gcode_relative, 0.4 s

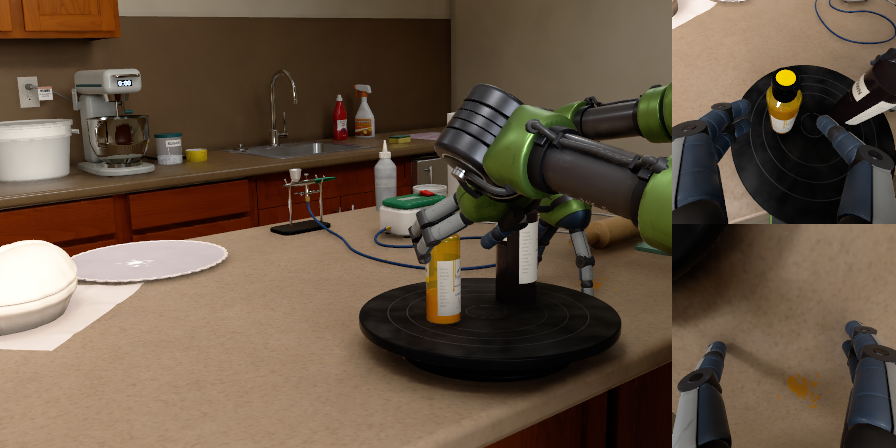R 599 -223 29, 9 6 -99, 97 -24 7, 126, tips 0 -75 146, 12 74 147, -12 74 147. L 502 97 157, 74 -20 -64, -28 -96 -3, 73, tips 0 46 145, 12 -45 146, -12 -44 147. Camera -145 759 372, 79 -58 -20, -60 -80 -4

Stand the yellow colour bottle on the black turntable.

T1 G91 G1 X-0.4 Y-0.1 Z0.2
T2 G91 G1 X-28.8 Y6.5 Z52.8 A0.0 B0.0 C0.0 S74.1
